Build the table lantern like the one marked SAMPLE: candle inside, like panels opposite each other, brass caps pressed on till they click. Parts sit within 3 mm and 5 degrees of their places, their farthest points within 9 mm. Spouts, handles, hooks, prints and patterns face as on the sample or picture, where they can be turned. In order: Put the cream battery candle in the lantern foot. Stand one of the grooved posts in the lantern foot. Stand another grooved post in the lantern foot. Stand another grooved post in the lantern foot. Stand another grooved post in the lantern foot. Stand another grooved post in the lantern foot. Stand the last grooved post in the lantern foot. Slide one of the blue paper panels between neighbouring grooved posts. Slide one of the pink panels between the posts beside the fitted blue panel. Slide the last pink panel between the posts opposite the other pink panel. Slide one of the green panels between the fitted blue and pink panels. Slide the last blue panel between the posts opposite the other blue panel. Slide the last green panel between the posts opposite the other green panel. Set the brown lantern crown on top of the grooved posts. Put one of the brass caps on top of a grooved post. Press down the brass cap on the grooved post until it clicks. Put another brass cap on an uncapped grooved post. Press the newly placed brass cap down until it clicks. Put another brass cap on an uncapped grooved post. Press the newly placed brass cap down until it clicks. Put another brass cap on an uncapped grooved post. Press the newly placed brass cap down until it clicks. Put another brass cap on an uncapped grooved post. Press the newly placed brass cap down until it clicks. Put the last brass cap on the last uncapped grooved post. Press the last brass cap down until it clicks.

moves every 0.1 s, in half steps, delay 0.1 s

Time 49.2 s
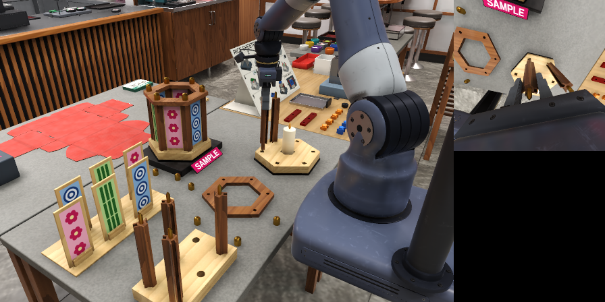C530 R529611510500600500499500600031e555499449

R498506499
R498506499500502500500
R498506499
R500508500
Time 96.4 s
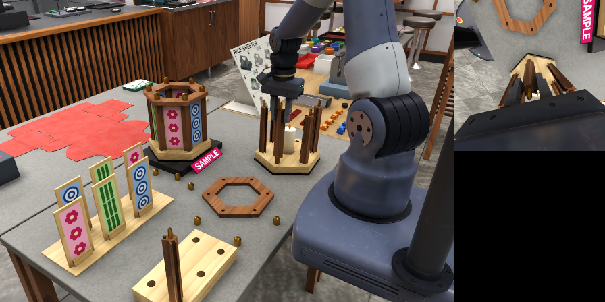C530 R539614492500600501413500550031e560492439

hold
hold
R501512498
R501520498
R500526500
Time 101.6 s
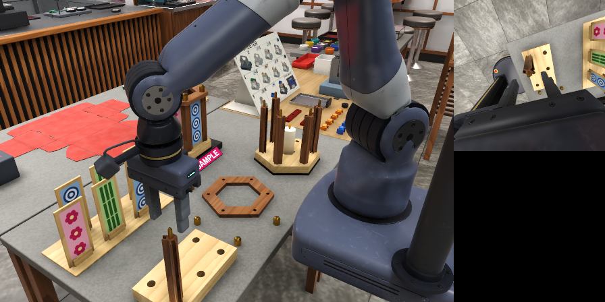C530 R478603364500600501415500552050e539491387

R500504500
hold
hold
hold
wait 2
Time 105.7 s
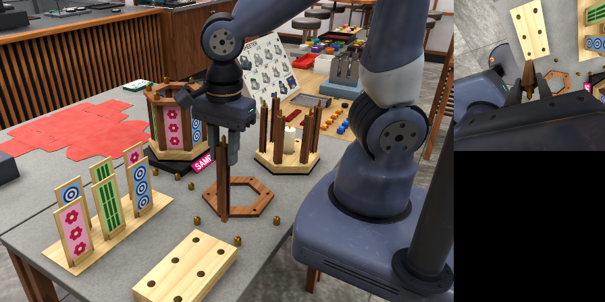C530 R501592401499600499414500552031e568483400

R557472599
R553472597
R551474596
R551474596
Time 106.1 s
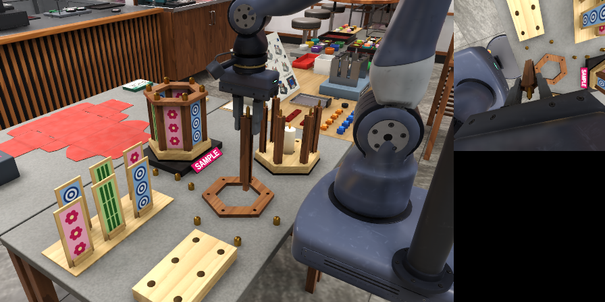C530 R513586421499600500414499552031e580482399

R550472598500498500500
R550472600
R549472602
R549472602
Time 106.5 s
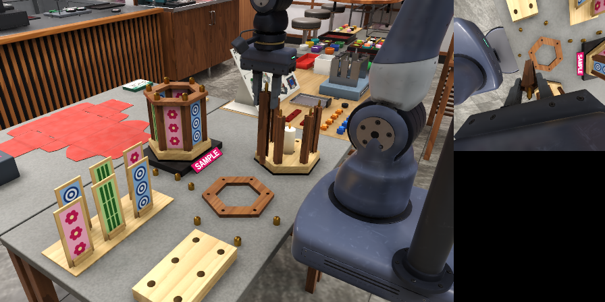C530 R524580442499600499414499551031e583483395

R547472601
R546472603503498499500
R547472606
R546474605
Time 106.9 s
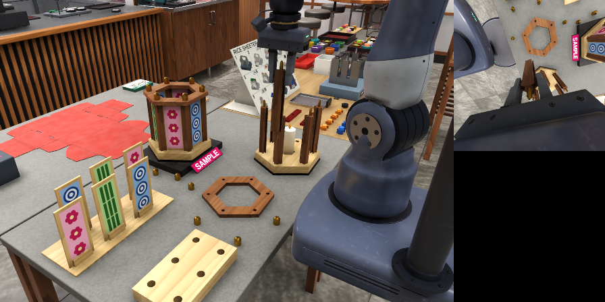C530 R534574463499600500414499550031e578482397

R546476605
R544480604
R543488606
R542510604
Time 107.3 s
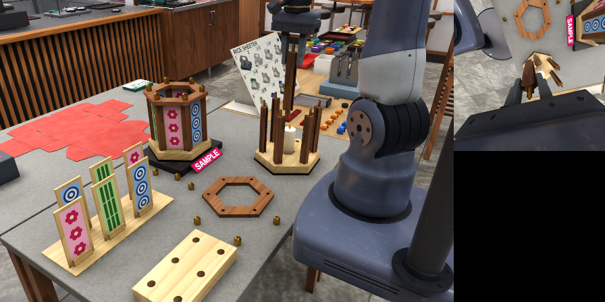C530 R544569486499600500414499550031e572483409

R539532600
R535552595503498499500
R532564589
R530572580
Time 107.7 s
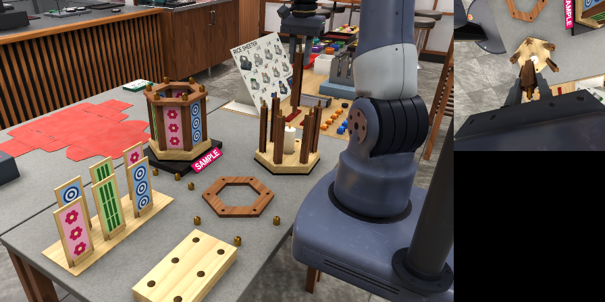C530 R552577507500600500413500549031e569487427

R526578572
R523588564
R519592557
R516588547
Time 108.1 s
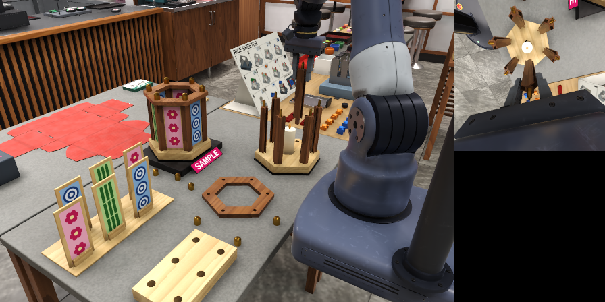C530 R558595522500600500413500549031e569495446

R512578537
R507554522
R503534510500498500500
R502518501
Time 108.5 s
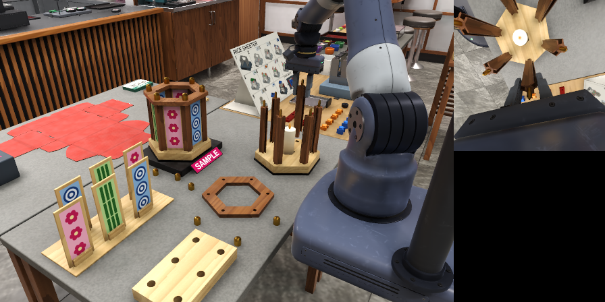C530 R560609529500600501413500549031e568503458

R501510498
hold
hold
hold
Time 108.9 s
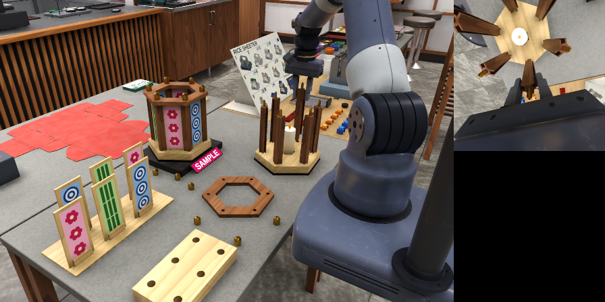C530 R560611529500600500413500549031e568505460

hold
hold
R500498496
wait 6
R502500501
R504502501501500503500
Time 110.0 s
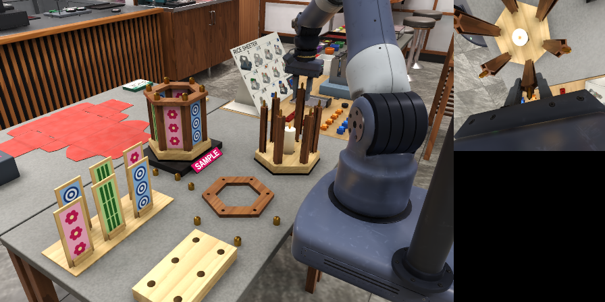C530 R560611528500600500413500549031e568504459

R504506501
R503508499500500500500
R501508498
R498508499
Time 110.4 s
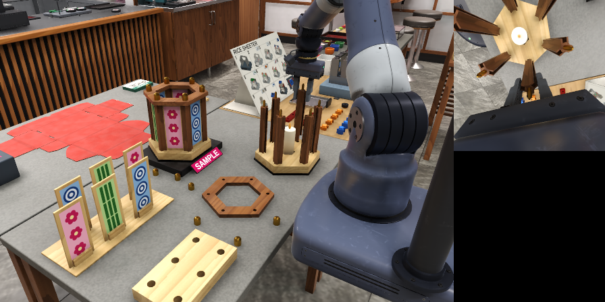C530 R561613529499600501413499549031e569505460

R498506499
hold
hold
R501500498
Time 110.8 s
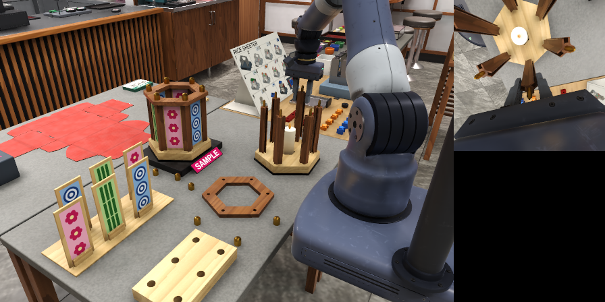C530 R560614529499600500413500549031e568506461

R501502498
R501508498
R500516500
R500524500
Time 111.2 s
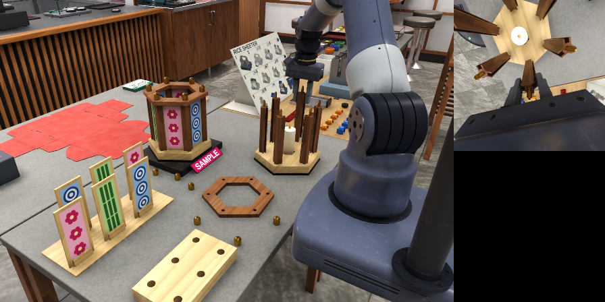C530 R560614529499600500413499549031e569506461

R500530500
R500532500
R500526500
hold
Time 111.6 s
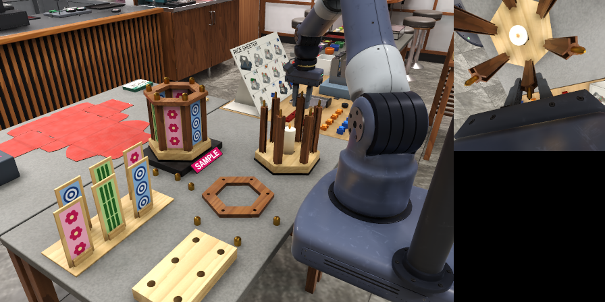C530 R560619529499600500413499549031e568508463

R501514498
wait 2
R500506500
R500502500500500500513
R500500500
hold
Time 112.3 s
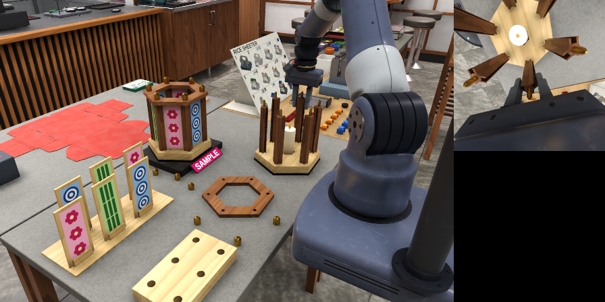C530 R560619529499600500413499549034e568508463

hold
hold
hold
R501482498
R501462498
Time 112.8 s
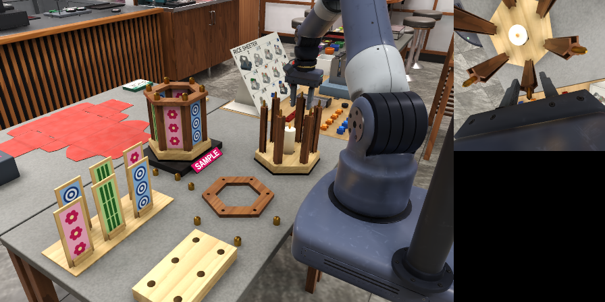C530 R560619529499600500413499549044e568508463

R499434497
R497414497
R492414493
R484434485
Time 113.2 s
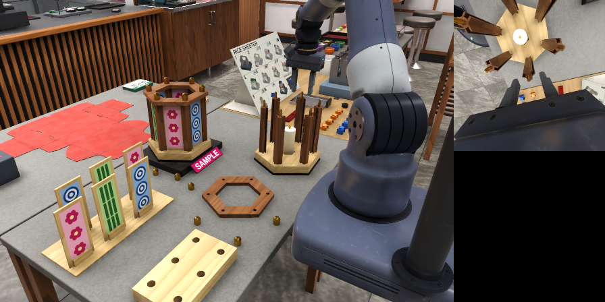C530 R560604529499600501413499549044e569503457

R466464472
R446492456500502500484
R428506443
R422510436
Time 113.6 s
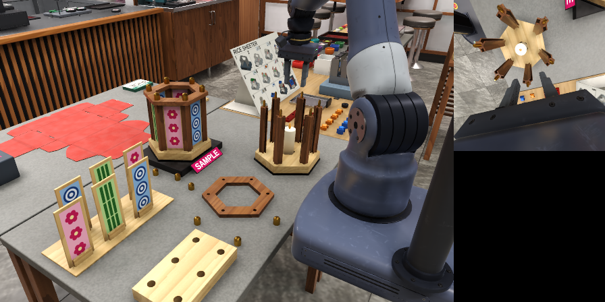C530 R551598522499600501413499549039e566498450

R417510432
R418510435
R416510434
R416512434
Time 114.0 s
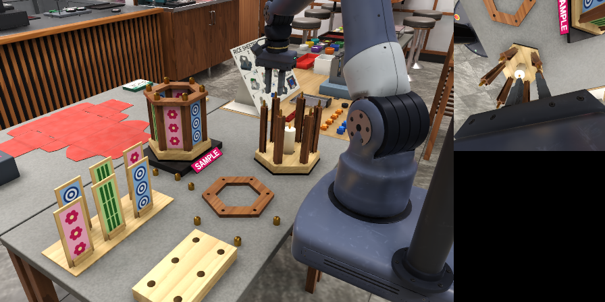C530 R533600507499600501413499549028e560494443

R416510434500502500500
R419510433
R417510432
R418510435
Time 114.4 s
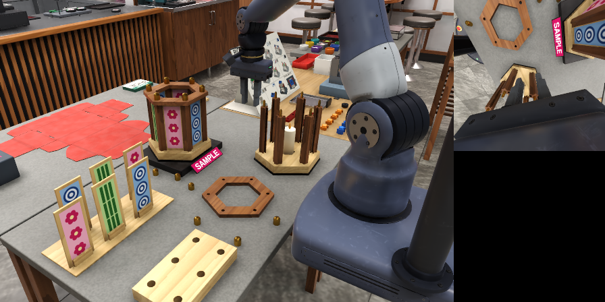C530 R515603493500600501414499550028e553493437

R418510435
R418512435
R416512434499502502500
R418510435
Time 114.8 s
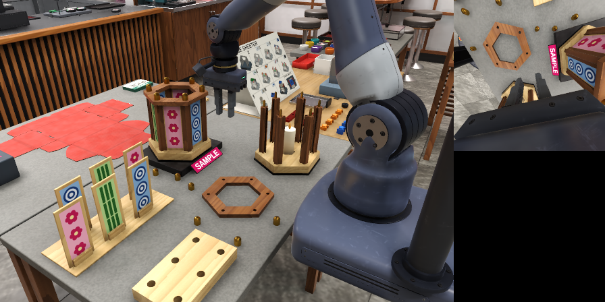C530 R496605478500600501414499550028e545494432

R418510435
R418510435
R418510435500500500500
R416510434
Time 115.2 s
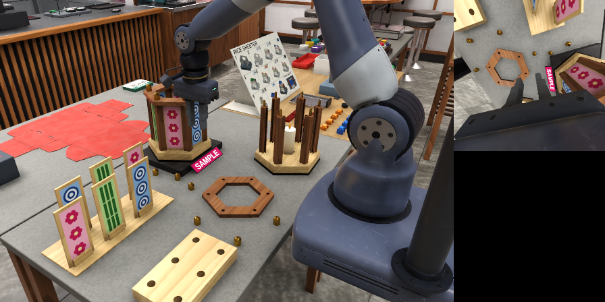C530 R478607464499600501414499551028e536496428

R416510434
R418510435499502502500
R418512435
R420512435
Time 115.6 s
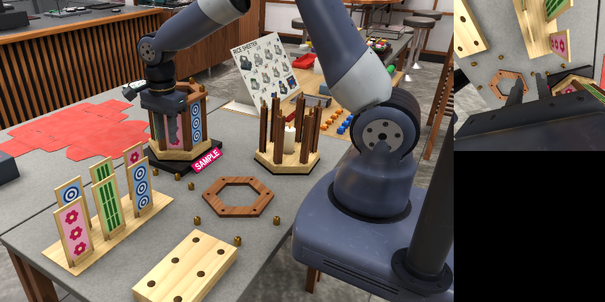C530 R460610450500600501415499552028e525501423

R431514444
R444514455
R468516473
R483514487500500500500
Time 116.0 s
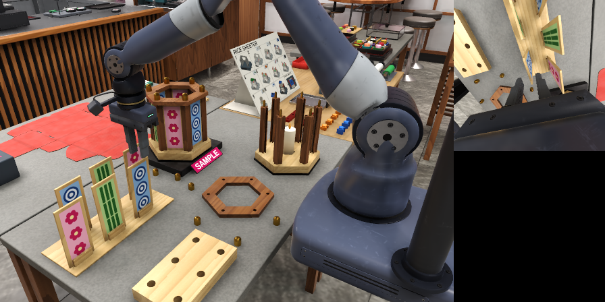C530 R445613438500600501414499552028e515508418

R495512496
R499506497
hold
hold
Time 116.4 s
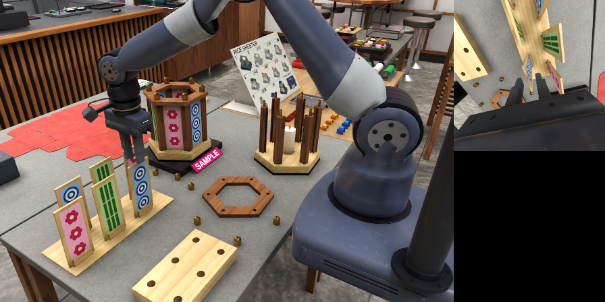C530 R444616437500600501415499552028e512510418

R504498501
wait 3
R504498501
R505498504
hold
hold
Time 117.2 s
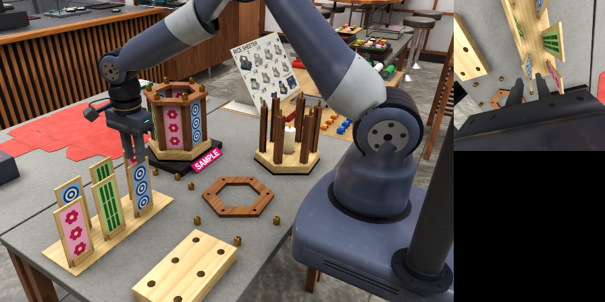C530 R444616438500600501415499552028e512510418

hold
R504510501
R506522502500502500500
R506532502
R504534501
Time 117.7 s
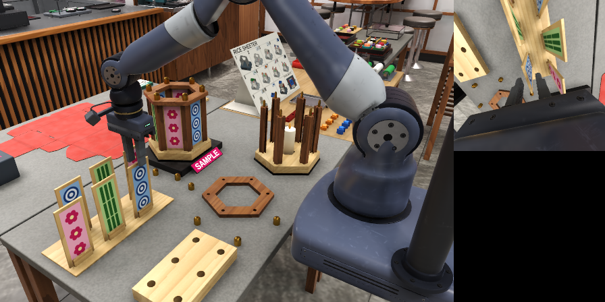C530 R444619438500600501415499553028e511511418

R504528501
R502516501
R503506499
hold
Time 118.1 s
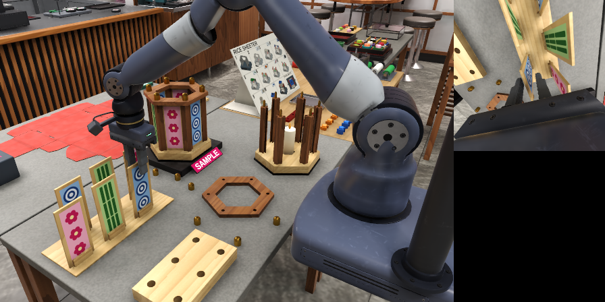C530 R444624438500600501415499553028e509514419

hold
R502498501499500502472
hold
hold
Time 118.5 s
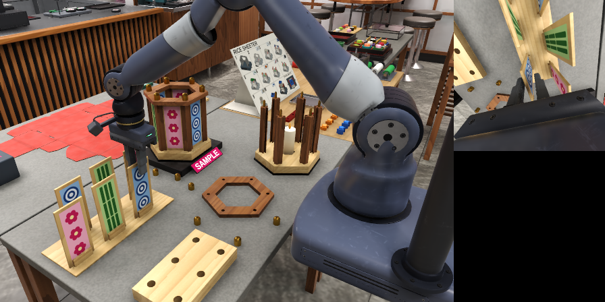C530 R445625438499600501415499553019e509514419

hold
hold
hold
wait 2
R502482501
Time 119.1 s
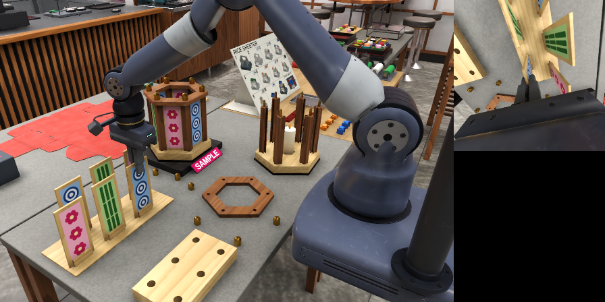C530 R445625438499600501415499553003e509514419

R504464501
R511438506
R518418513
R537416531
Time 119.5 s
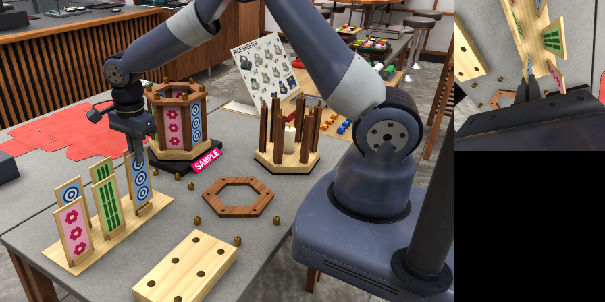C530 R445615439499600501415499553004e512510419

R556428549
R571444561
R576454565499498497500
R579458569
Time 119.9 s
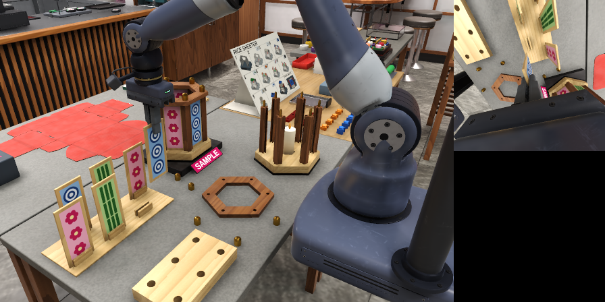C530 R458601450499600501415499553003e524501421

R577460568
R577460568
R576460565500498500500
R577458568
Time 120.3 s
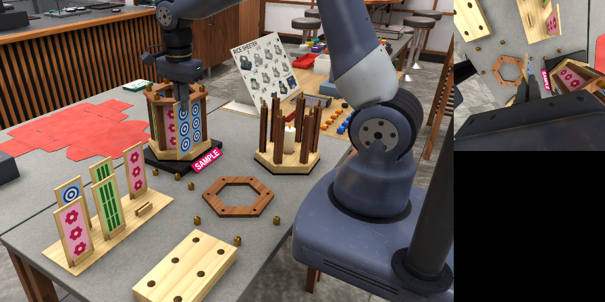C530 R474592464500600500414500552003e536495424

R577458568
R576460565
R576460565
R577458568
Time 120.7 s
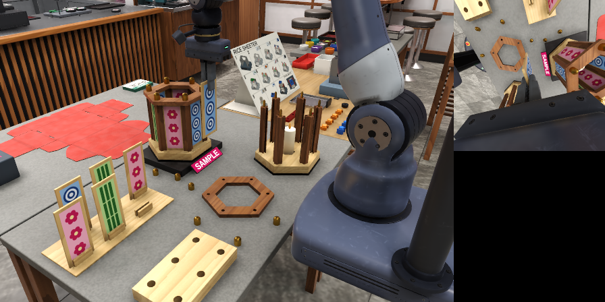C530 R490584479500600500414500551003e546491426

R577458568500498500500
R573460566
R575460567
R575464567
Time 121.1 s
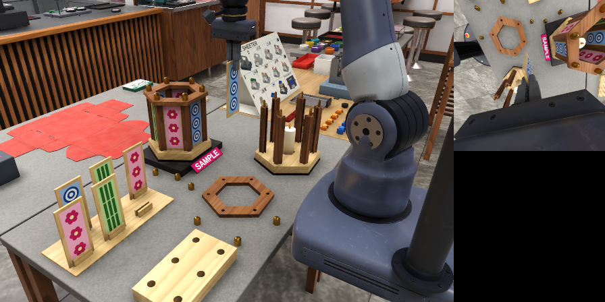C530 R506575494499600500414499550003e554490429

R577468568
R578478570
R578486570502498501500
R571496561
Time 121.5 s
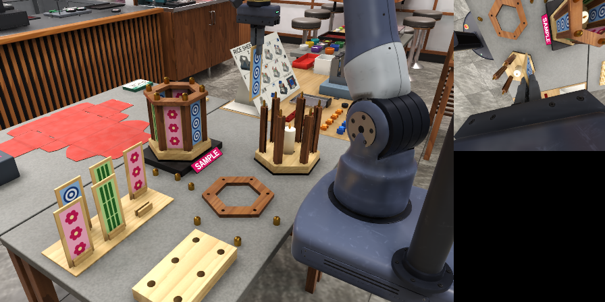C530 R523569509499600500414499550003e558491434

R558502550
R537508531501500498500
R518512515
R507510505
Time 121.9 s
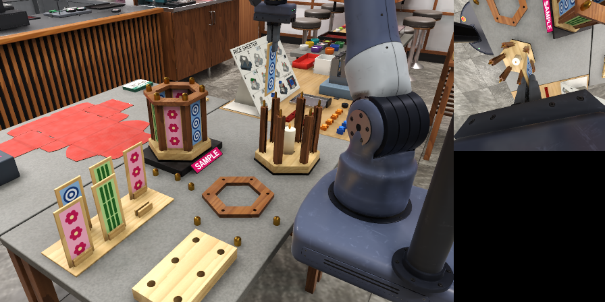C530 R534570519499600500413499549003e561493440

R502506501
hold
hold
R501500498
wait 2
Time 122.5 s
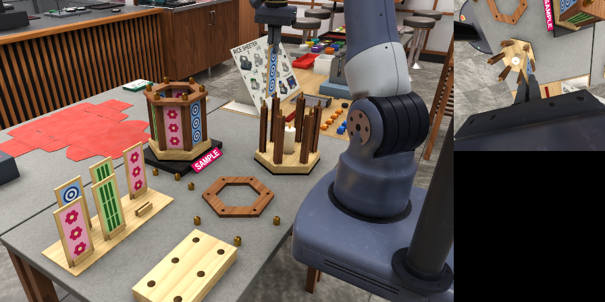C530 R534571519500600500413499550003e561493441

hold
R499500497
hold
hold
R501498498
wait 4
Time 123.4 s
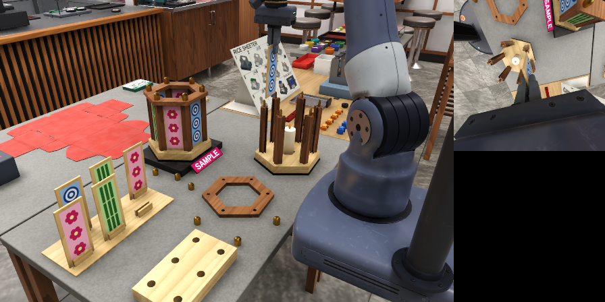C530 R534571519500600500413499550003e561493441

hold
R500508500
R501518503
R501522503503500499500
R500522500
R500518500
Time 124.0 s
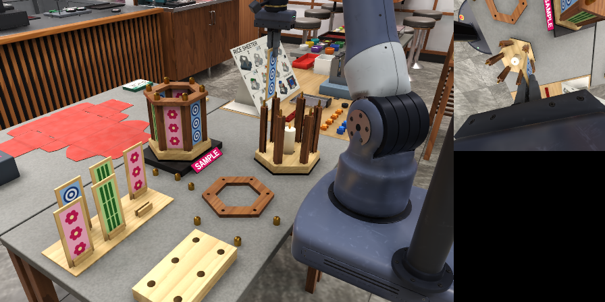C530 R534574519500600501413499550003e561494442

R502514501
R503510499
R501506498
hold
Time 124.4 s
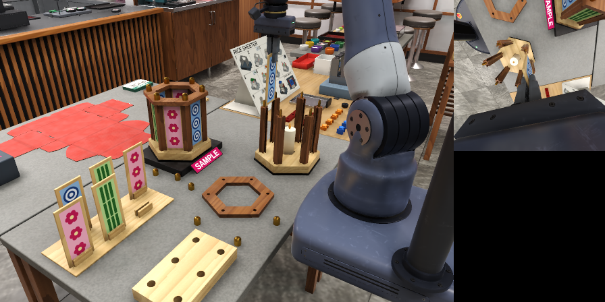C530 R534578520500600502413499550003e561494443

hold
hold
R501514498
R501530498
R501552498
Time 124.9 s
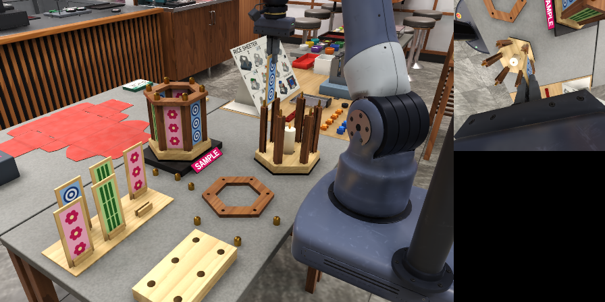C530 R534579520500600502413499550003e560494443

R500566500
R501574498
R501578498500498500500
R500576500
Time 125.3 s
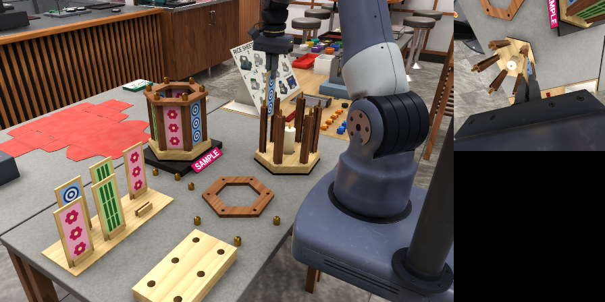C530 R534593520500600501413499550003e559497447

R501576498
R501570498
R503562499
R502546501
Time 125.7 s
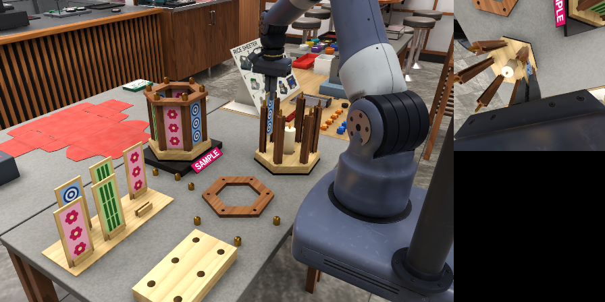C530 R534610520500600501413500549003e557502454

R501530498
R501518498
R501510498
hold
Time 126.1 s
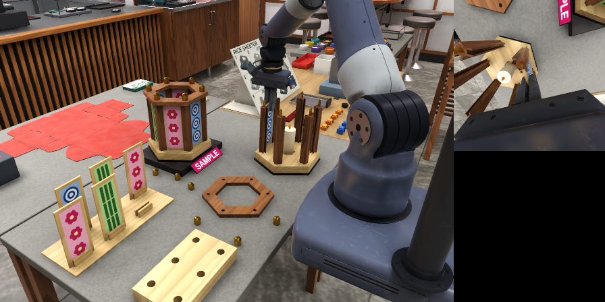C530 R534618520500600501413499549003e555505457

R500504500
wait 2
R503502499
R503500499502500501514
hold
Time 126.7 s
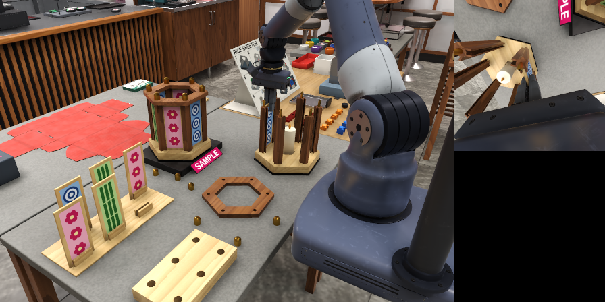C530 R534618520500600501413499549003e555505457

R500498500500500500500
hold
hold
hold
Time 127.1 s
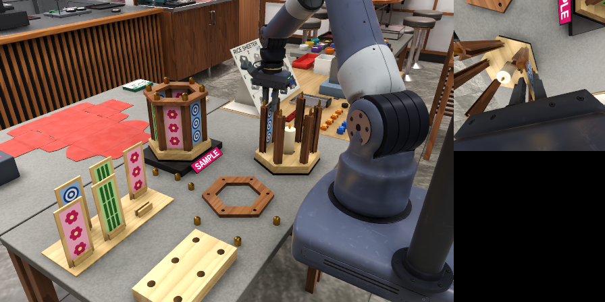C530 R534618520500600502413499549017e555505457

R501482498
R501462498
R497436497
R488422491500500500510
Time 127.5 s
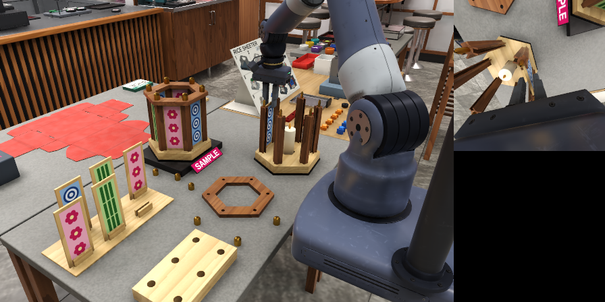C530 R534612520500600502413499549017e556504456

R471436480
R450464468
R428488453
R413500443500502500500
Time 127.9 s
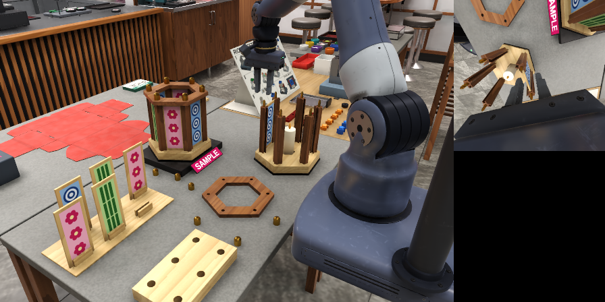C530 R525601515500600502413499549027e555499448

R408506439
R409510440
R407512441
R405512440497502501500
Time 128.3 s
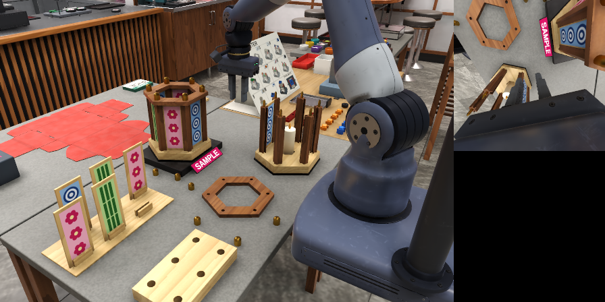C530 R505603502500600502413499550027e547498443

R409510442
R408510439
R408512439
R409510442
